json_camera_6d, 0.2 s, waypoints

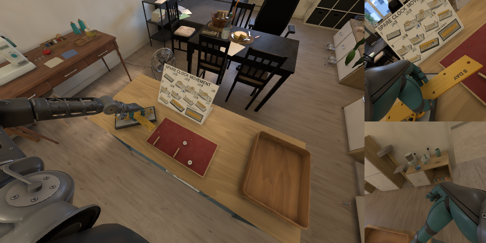R 503 528 257, 26 -37 89, 83 56 -1, 96, tips 15 -12 123, 21 106 124, 4 106 125, -13 107 122. L -288 -26 796, -2 57 82, -64 62 -45, 42, tips 16 -22 124, 24 -80 126, 6 -79 126, -10 -43 56. Base. Head 36 59. Camera 786, 0 -52 -85
{"right": {"position": [0.503, 0.528, 0.257], "rotation": [0.501, -0.740, -0.448, 0.826, 0.564, -0.008], "gripper": 0.096, "thumb": [0.015, -0.012, 0.123], "index": [0.021, 0.106, 0.124], "middle": [0.004, 0.106, 0.125], "ring": [-0.013, 0.107, 0.122]}, "left": {"position": [-0.288, -0.026, 0.796], "rotation": [0.769, 0.533, -0.352, -0.638, 0.625, -0.450], "gripper": 0.042, "thumb": [0.016, -0.022, 0.124], "index": [0.024, -0.080, 0.126], "middle": [0.006, -0.079, 0.126], "ring": [-0.010, -0.043, 0.056]}, "base": [0.000, 0.000, 0.000], "head": [0.629, 1.024]}

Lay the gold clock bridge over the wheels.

{"right": {"position": [0.503, 0.527, 0.257], "rotation": [0.501, -0.740, -0.449, 0.826, 0.564, -0.007], "gripper": 0.096, "thumb": [0.015, -0.012, 0.123], "index": [0.021, 0.106, 0.124], "middle": [0.004, 0.106, 0.125], "ring": [-0.013, 0.107, 0.122]}, "left": {"position": [-0.300, -0.040, 0.803], "rotation": [0.873, 0.407, -0.268, -0.487, 0.719, -0.495], "gripper": 0.027, "thumb": [0.018, -0.051, 0.115], "index": [0.022, -0.065, 0.123], "middle": [0.005, -0.065, 0.122], "ring": [-0.010, -0.043, 0.056]}, "base": [0.000, 0.000, 0.000], "head": [0.628, 1.024]}
